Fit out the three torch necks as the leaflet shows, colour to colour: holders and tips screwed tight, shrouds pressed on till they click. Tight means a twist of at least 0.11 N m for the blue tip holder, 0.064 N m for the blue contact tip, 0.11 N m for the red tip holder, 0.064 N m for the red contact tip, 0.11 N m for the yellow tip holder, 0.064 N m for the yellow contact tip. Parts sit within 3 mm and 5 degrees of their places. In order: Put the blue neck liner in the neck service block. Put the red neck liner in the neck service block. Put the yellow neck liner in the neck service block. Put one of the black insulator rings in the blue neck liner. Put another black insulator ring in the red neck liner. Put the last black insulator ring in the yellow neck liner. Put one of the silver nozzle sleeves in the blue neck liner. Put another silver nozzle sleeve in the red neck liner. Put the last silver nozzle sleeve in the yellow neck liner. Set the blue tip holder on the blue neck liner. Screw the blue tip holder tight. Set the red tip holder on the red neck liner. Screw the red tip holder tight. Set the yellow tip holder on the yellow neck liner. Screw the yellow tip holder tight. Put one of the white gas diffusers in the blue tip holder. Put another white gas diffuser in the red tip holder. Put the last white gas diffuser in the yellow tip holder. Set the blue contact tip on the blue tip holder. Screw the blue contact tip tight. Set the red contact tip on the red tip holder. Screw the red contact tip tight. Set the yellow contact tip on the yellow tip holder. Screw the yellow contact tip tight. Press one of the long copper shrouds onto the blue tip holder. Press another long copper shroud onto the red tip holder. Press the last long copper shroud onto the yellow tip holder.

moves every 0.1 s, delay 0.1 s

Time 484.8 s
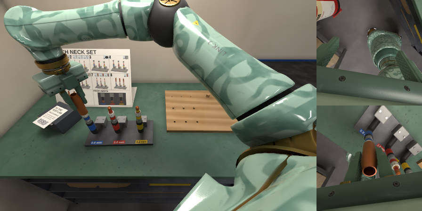C544 R439574328501600499557501582027e511516329 L402557239500600500576500565110e390514169 E460544

R501500500
hold
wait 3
R500501499
R500504499
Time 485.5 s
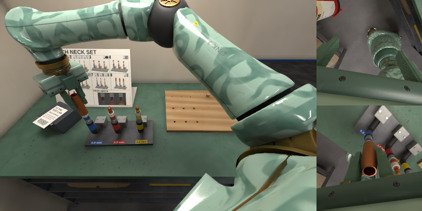C544 R439574328501600499557501582027e511516329 L402557239500600500576500565110e390514169 E460544

R500509499
R501512500
R501514500e499504501
R500513500
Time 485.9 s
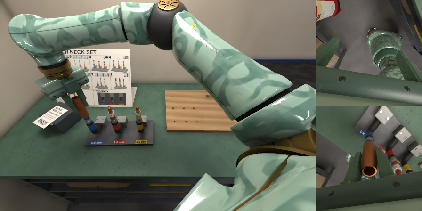C544 R438578328501600499557501582027e511518330 L402557239500600500576500565110e390514169 E460544

R500509499
R501506500
R501503500
hold
